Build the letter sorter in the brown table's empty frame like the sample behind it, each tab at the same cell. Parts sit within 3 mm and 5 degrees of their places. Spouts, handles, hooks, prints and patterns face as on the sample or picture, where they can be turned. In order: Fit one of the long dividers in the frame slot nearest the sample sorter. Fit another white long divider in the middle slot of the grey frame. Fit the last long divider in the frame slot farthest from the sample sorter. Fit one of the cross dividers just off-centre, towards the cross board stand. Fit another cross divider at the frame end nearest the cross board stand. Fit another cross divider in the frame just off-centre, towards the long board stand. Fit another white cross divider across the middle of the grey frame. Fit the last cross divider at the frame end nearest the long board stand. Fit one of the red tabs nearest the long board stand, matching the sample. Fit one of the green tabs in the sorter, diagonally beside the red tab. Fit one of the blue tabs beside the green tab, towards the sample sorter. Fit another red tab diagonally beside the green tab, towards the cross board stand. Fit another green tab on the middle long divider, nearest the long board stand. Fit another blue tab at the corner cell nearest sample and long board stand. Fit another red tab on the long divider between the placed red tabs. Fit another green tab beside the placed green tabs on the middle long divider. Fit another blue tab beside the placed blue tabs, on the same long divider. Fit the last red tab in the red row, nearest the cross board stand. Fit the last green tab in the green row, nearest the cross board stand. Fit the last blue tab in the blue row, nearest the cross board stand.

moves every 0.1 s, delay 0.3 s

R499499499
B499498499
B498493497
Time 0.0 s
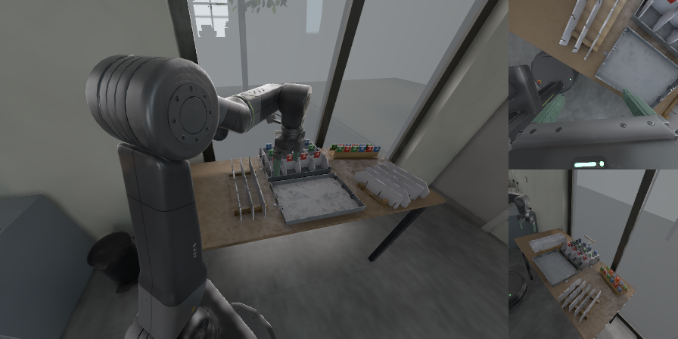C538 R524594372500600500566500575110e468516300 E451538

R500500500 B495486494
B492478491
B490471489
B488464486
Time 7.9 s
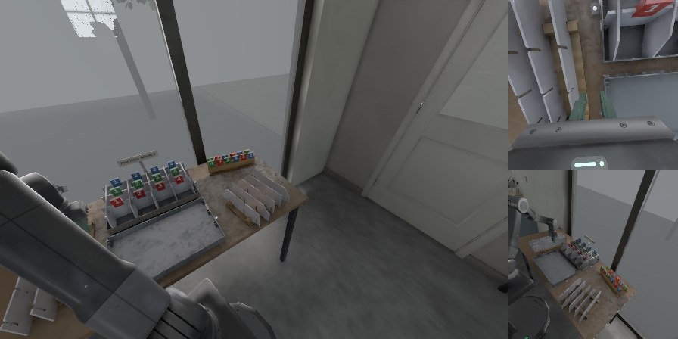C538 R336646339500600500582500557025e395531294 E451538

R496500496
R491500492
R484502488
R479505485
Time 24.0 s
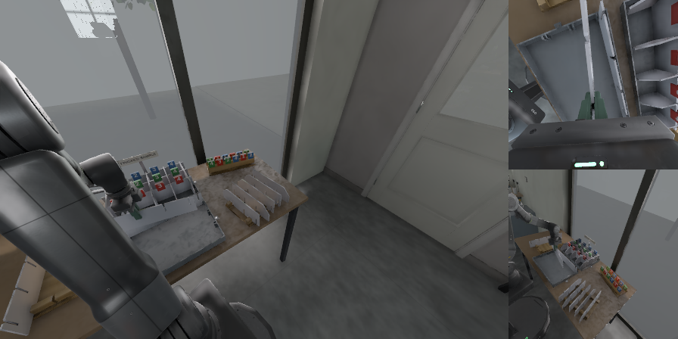C538 R389636350502600501459500591004e426516292 E451538

R502516500
R500506499
R500501499
hold
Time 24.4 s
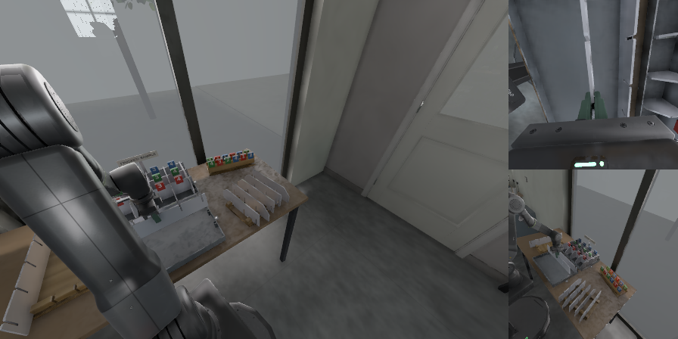C538 R399648354503600501444500583004e424519299 E451538

hold
hold
hold
R500499499
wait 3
R500502499500500501500
R499506499
R500507499
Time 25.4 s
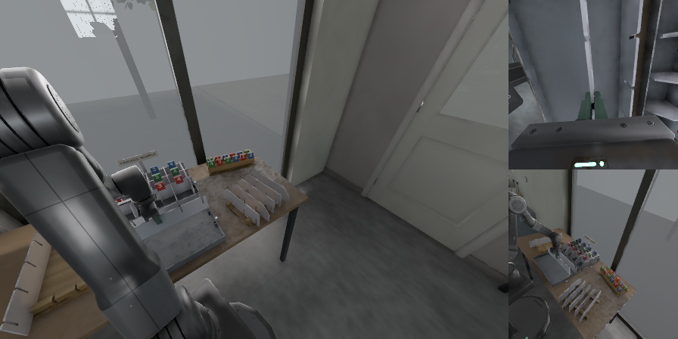C538 R399650354503600502444500583004e423519300 E451538

R500507499
R499504498
R497502497
R498502497500500501500
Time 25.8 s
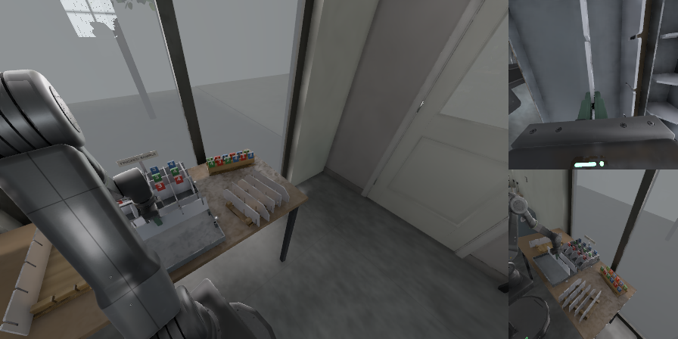C538 R398653353502600501444500583004e422520301 E451538

R499503498
R500505499499500502500
R500508499
R500511499499500501500
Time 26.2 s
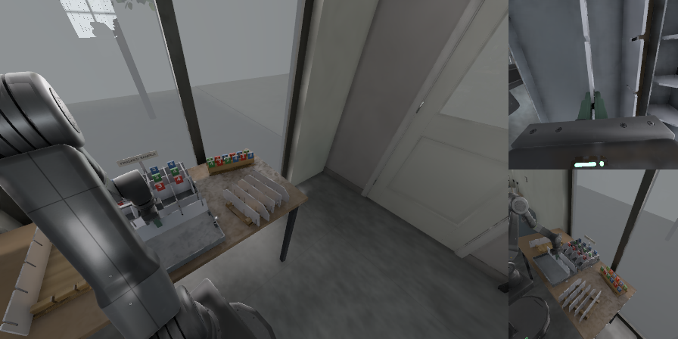C538 R398654353501600501444499583004e420521302 E451538

R501512499
R501512499
R500510499
R500505499
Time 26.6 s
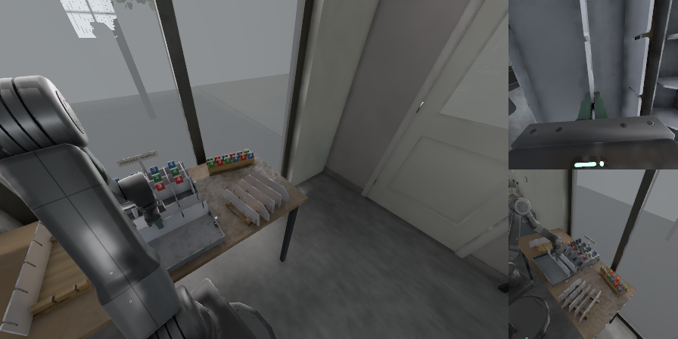C538 R398658353500600500444500583004e419522305 E451538

hold
hold
R500499499
hold
hold
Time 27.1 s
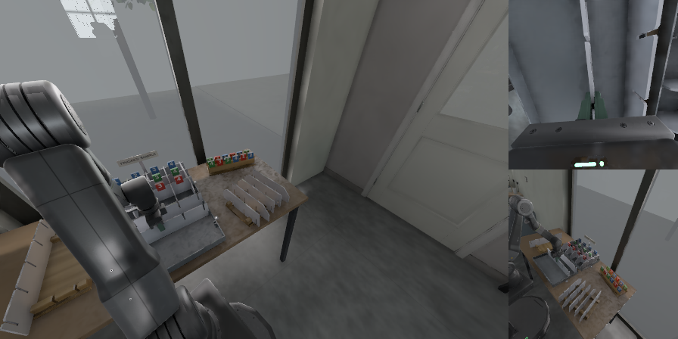C538 R398661353500600500444500583004e417524307 E451538

hold
R500500499500500500521
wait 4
R501499500
R501497500
R501491499
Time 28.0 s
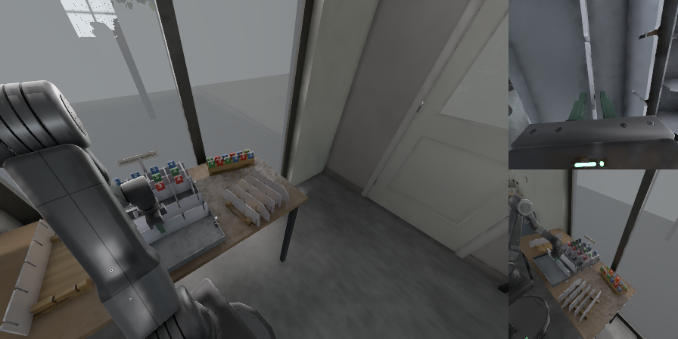C538 R398661353500600500444500583025e417524307 E451538

R500481499
R500466499
R493461496500504501500
R476469490500514501500
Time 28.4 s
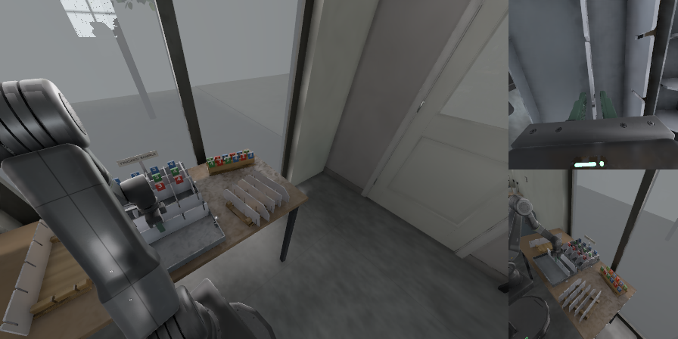C538 R398659353500600500444500583025e418524306 E451538

R460482485500522500500
R452493483499525500500
R451499482499525500500
R452500482500526500500
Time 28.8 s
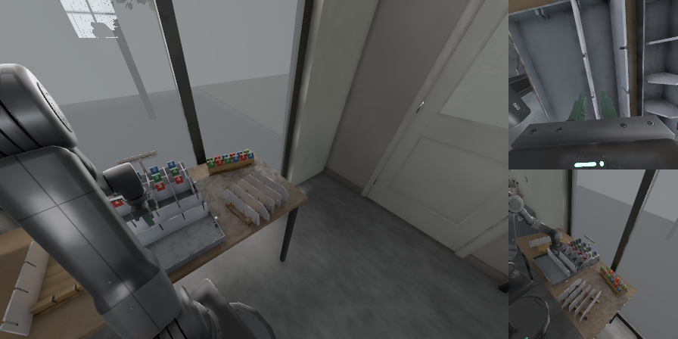C538 R391645351499600500456499590025e423518297 E451538

R452500482500526500500
R452500482499526501500
R452500483500526501500
R452499482500527501500
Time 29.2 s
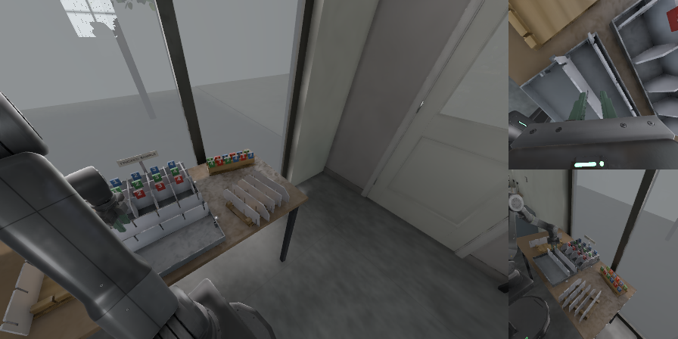C538 R370644343500600501493499600025e415520294 E451538

R452499482500527501500
R452499482499526501500
R452500482499526501500
R453500482500526500500
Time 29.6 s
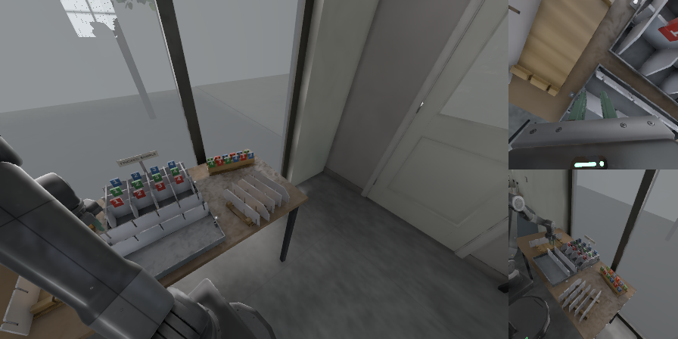C538 R348644336500600500532500595025e404524291 E451538

R455499483500525500500
R459499485500523501500
R467499488500519501500
R478499492500512501500
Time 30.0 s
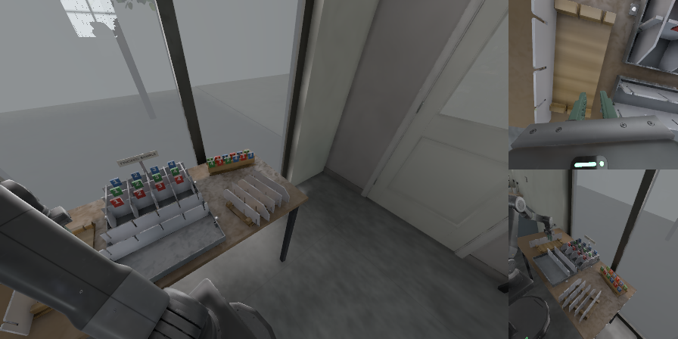C538 R327644328500600500566500575025e393531289 E451538

R488499496499506501500
hold
R501500500500501500500
hold
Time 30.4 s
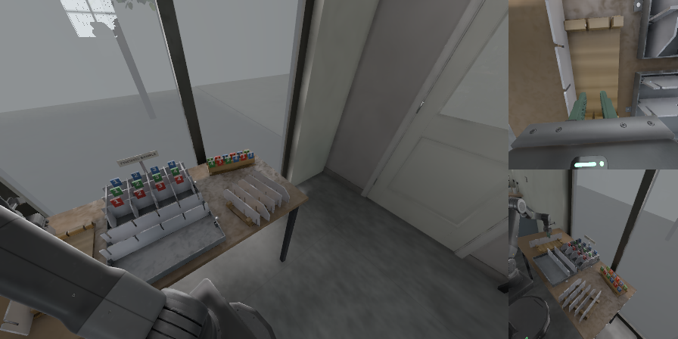C538 R314644323500600500582500558025e385536287 E451538

R501499500
R499499499
R495499496
R488501491
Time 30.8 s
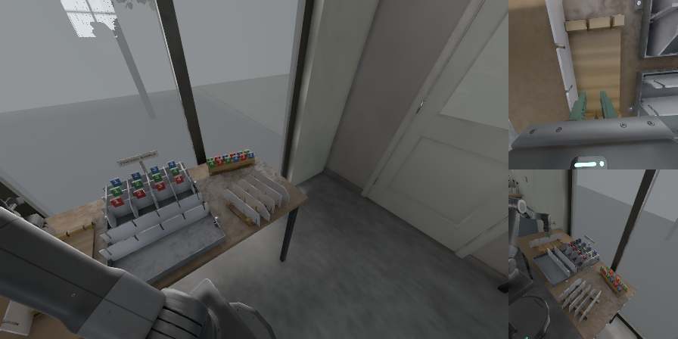C538 R314645323500600500583500556025e384537287 E451538

R481503486
R477506484
R480512486500501501500
R486518490
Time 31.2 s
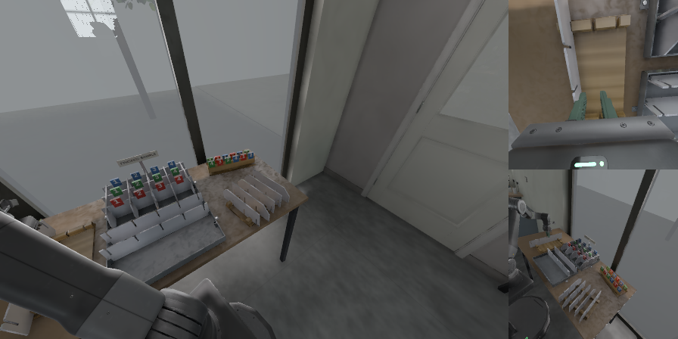C538 R309645321500600500583500556025e382538286 E451538

R494522495
R499522499
R501518500
R502513500
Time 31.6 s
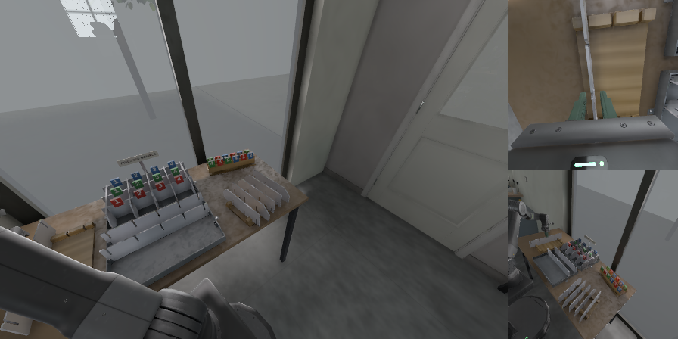C538 R301651315499600500583500555025e376544284 E451538

hold
hold
R501499500500500500475
R501499500
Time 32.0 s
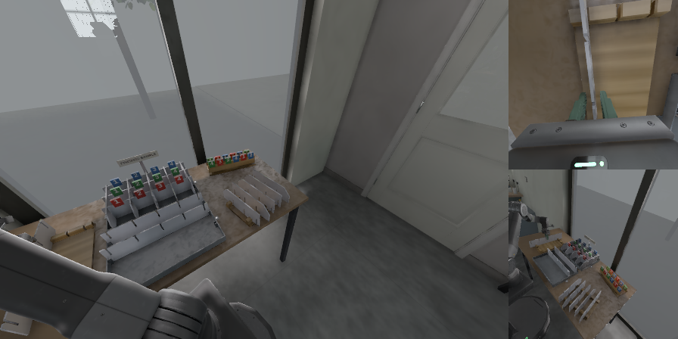C538 R301659315499600500583501555025e372548284 E451538

hold
hold
hold
hold
hold
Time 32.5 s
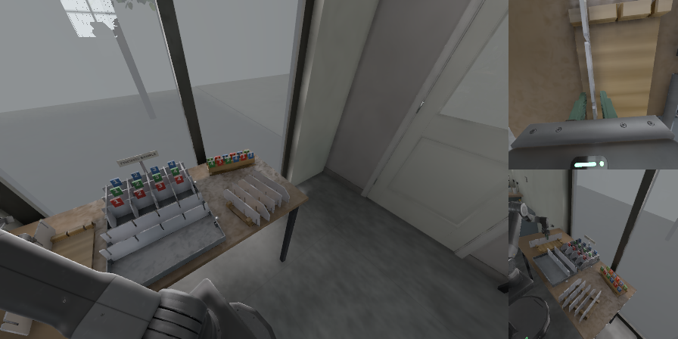C538 R301659315499600500583501555017e372548284 E451538

hold
hold
hold
R502499501
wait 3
R501492500
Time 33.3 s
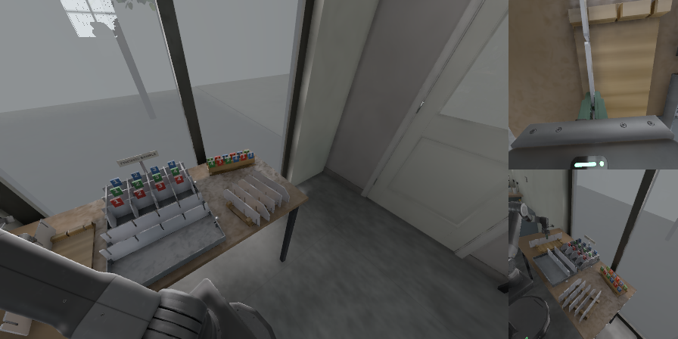C538 R302659315499600500583501556004e372548284 E451538

R501484500
R502474500
R504468501500499500500
R515464503500494500500
R528463505500489500500
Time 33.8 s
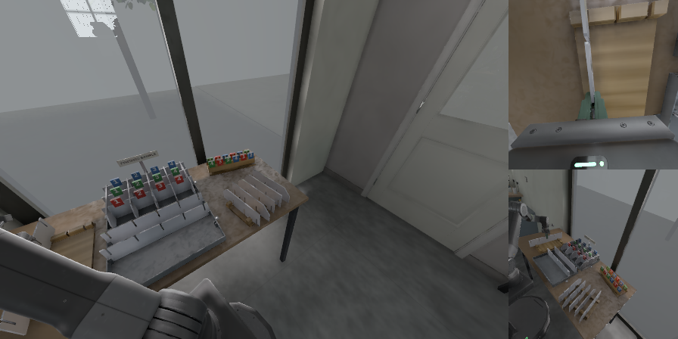C538 R302656315499600500583500555004e374547284 E451538

R540471508500484500500
R548482509500481499500
R551491510500479499500
R552495510500479500500
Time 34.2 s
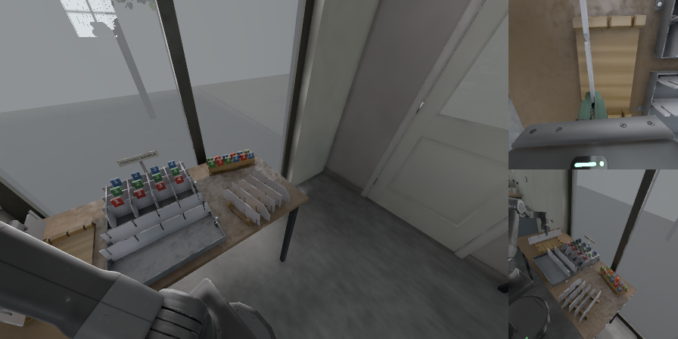C538 R308641317499600500578501563004e383538283 E451538

R552497510500479500500
R552498510500479499500
R552498511500479499500
R552497510500479499500
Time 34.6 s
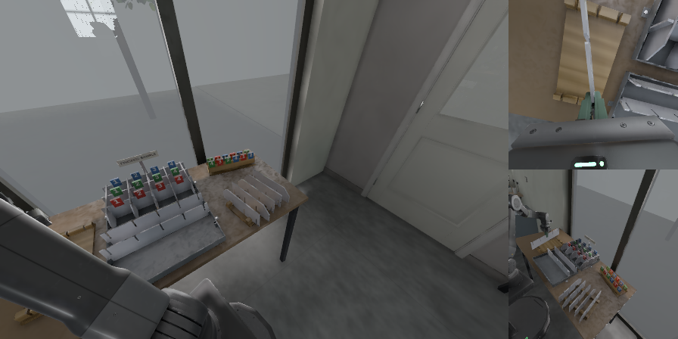C538 R328637321499600500555501583004e397527284 E451538

R553497510500479499500
R553497510501479499500
R552497510501479500500
R552497510500479499500
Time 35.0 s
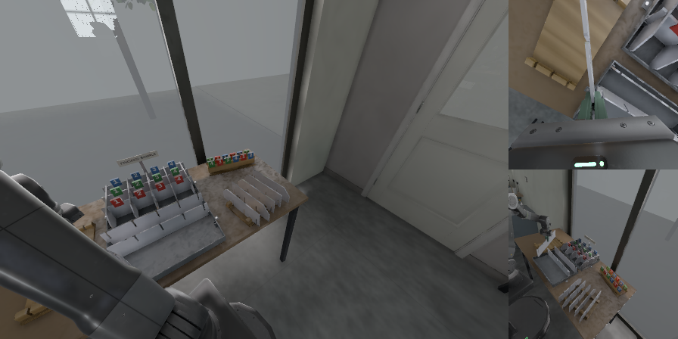C538 R351636325500600499526501597004e411520284 E451538

R552498510500479499500
R551498510501479499500
R551499510501478499500
R551501510500478499500
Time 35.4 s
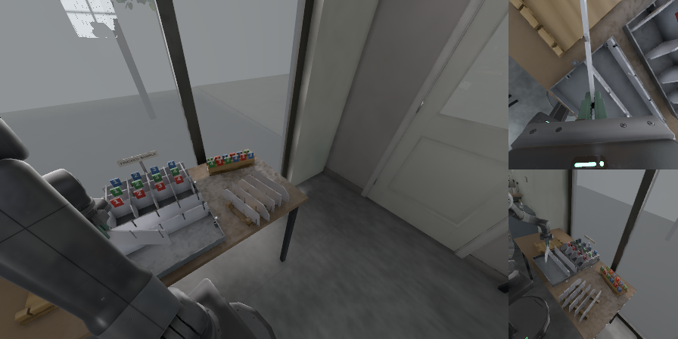C538 R373635330500600500494500600004e424515283 E451538

R550508510500480499500
R545517509501482500500
R531527506501487500500
R517532504500493499500
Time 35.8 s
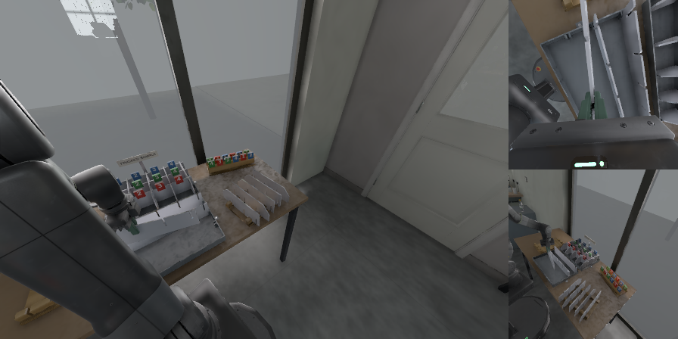C538 R395635334501600500462500593004e435512281 E451538

R507526502500497499500
R502516500
R500506499
hold
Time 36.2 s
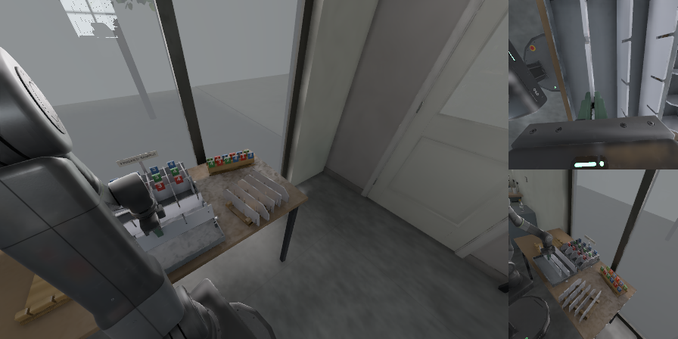C538 R409646337501600501445500583004e434513287 E451538

hold
hold
hold
hold
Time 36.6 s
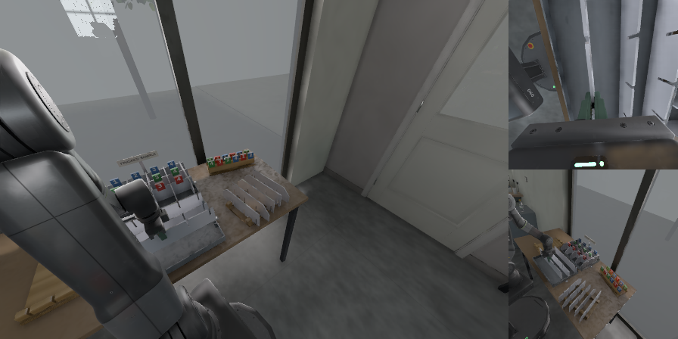C538 R410650337501600501444500583004e431514290 E451538

R499500500
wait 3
R500502498
R499504498
R499506499501499499500
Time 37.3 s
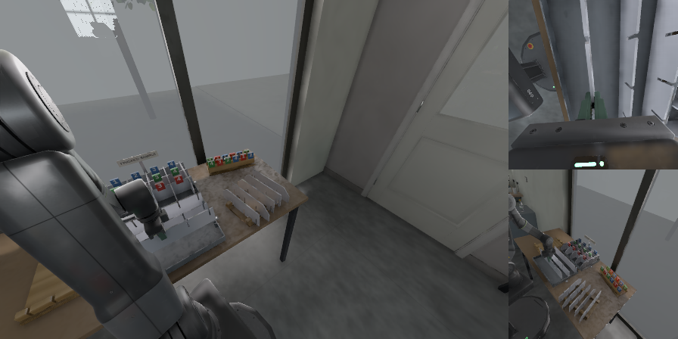C538 R410650337501600501444500583004e431515290 E451538

R500507499
R499505498500500500500
R497502497
R498502498
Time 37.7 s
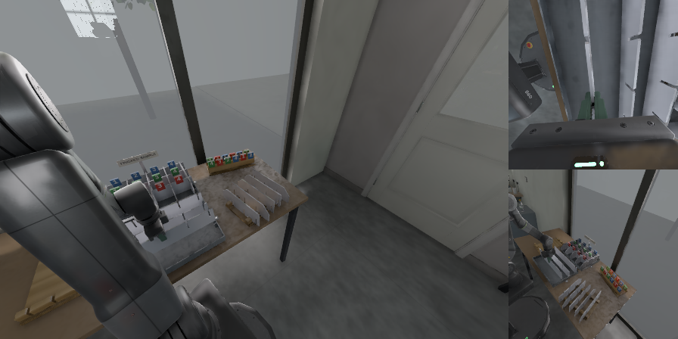C538 R409652337502600502443500582004e429515291 E451538

R499503499499500501500
R500506499499500502500
R500508499499500502500
R500510500
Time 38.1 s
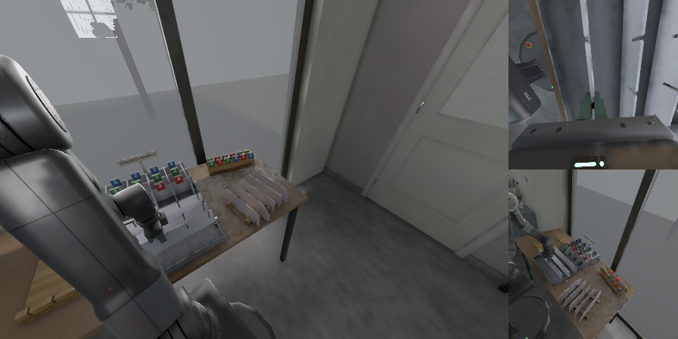C538 R409654336502600502444500583004e427516292 E451538

R500512500499500501500
R500512500
R500510500
R500505500
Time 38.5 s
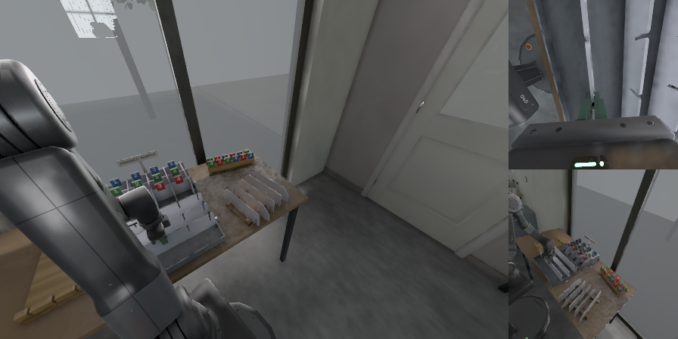C538 R409658337500600500444500583004e425517295 E451538

R500502500
hold
hold
R500500500
hold
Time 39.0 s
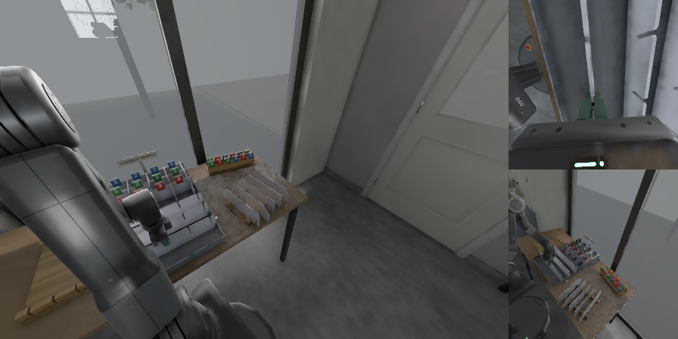C538 R409661337500600500444500583004e423519299 E451538

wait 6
R500500500500500500521
hold
hold
hold
hold
hold
R501498499
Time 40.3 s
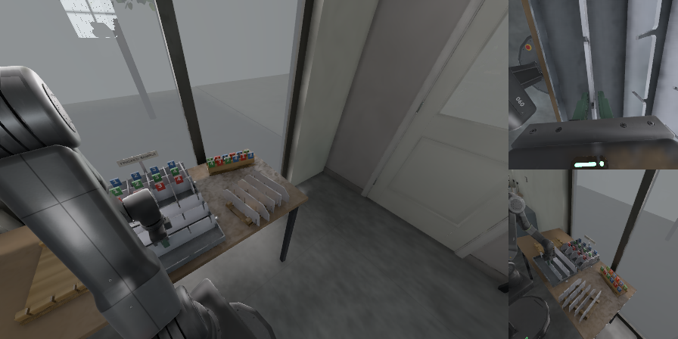C538 R409661337500600499444500583025e423519299 E451538

R500493499
R500485499
R501471500
R506462502501502500500
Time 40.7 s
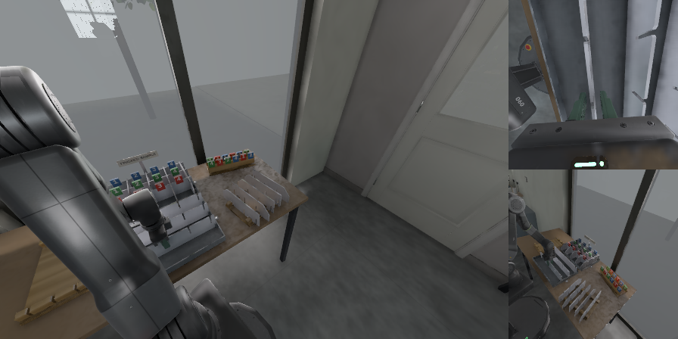C538 R409661337500600499444500583025e423519299 E451538

R519467510501510500500
R533479519500517500500
R541491525499521500500
R543498526500523500500
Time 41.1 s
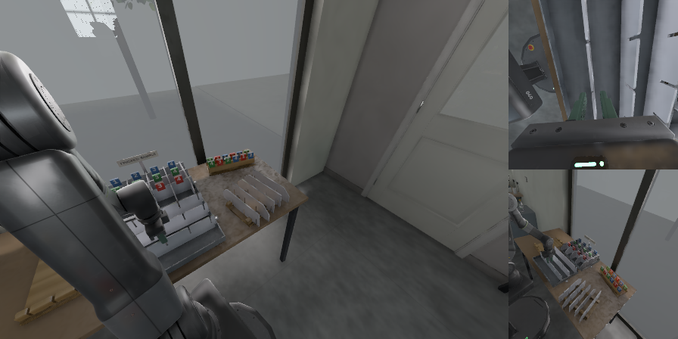C538 R410650337500600500445500583025e432514290 E451538

R544501526500523500500
R545502526500523499500
R545502527500523499500
R544501526500523499500
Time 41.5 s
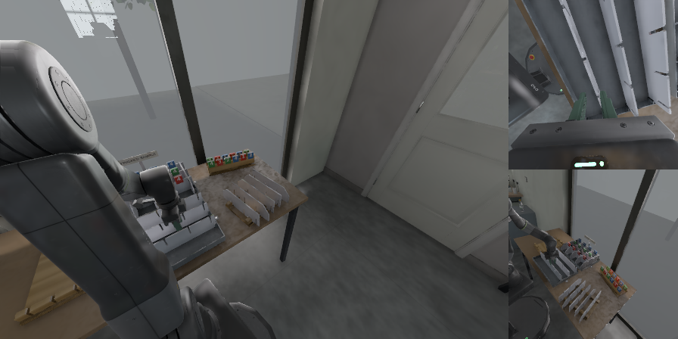C538 R426644347499600500471500596025e440513290 E451538

R544501526501523499500
R544501526501523499500
R544501526500523499500
R544501526500523499500
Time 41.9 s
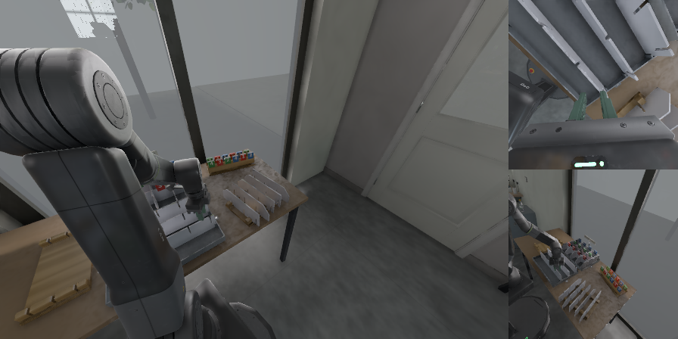C538 R445644358499600500505501600025e444515299 E451538

R544501526500522499500
R543501525500522500500
R538501523500520500500
R532500519501517499500
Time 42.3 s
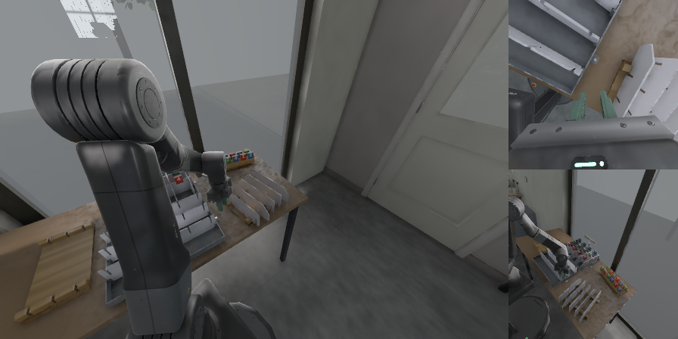C538 R464645370499600500539500592025e451518308 E451538

R522499512501512499500
R512499506500507499500
R505500502
hold
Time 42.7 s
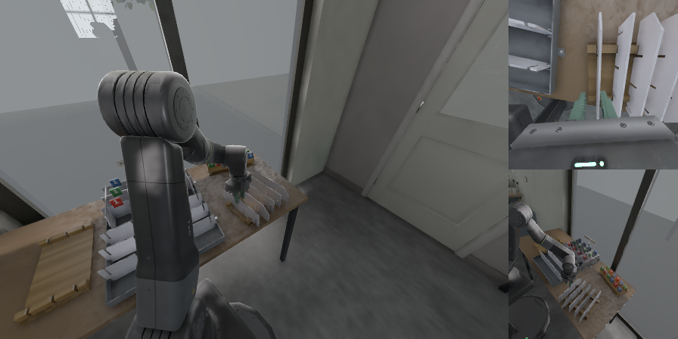C538 R481645380499600500565500576025e458522317 E451538

hold
R499499499
hold
hold
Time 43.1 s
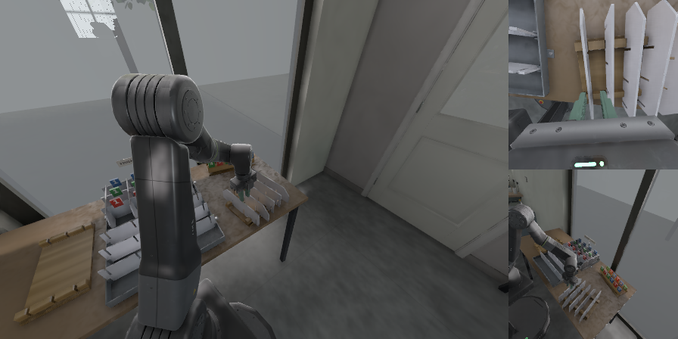C538 R484645382500600500569500572025e459523319 E451538

R499499499
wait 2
R500500500
R503500506
R506502513
R509507520
R510514523
